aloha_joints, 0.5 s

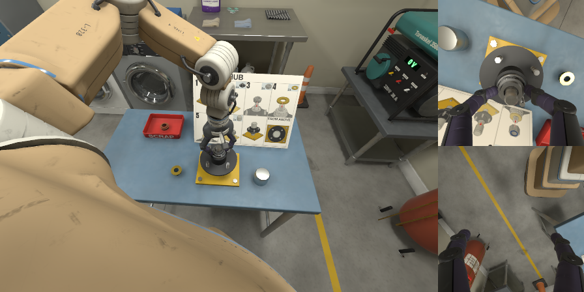R joints -13 131 18 117 -69 35 45, 298 -434 335, 0 0 -100, 0 100 0, 126, tips 0 -74 146, 0 74 147. L joints 104 31 -120 113 -64 1 130, 349 241 136, 0 0 -100, -78 62 0, 39, tips 0 28 146, 0 -28 146. Torso joints 568. Base. Head 36 54. Camera 74 42 629, 48 34 -81, 58 -81 0
[1.807, 0.548, -2.099, 1.966, -1.119, 0.024, 2.274, 0.31, 0.000, 0.028, 0.146, 0.000, -0.028, 0.146, -0.221, 2.287, 0.313, 2.051, -1.213, 0.610, 0.793, 1.00, 0.000, -0.074, 0.146, 0.000, 0.074, 0.147, 0.568, 0.000, 0.000, 0.000, 0.622, 0.943]

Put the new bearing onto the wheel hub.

[1.816, 0.550, -2.095, 1.973, -1.127, 0.033, 2.280, 0.44, 0.000, 0.036, 0.146, 0.000, -0.036, 0.147, -0.220, 2.287, 0.312, 2.051, -1.213, 0.610, 0.793, 1.00, 0.000, -0.074, 0.146, 0.000, 0.074, 0.147, 0.568, 0.000, 0.000, 0.000, 0.621, 0.943]
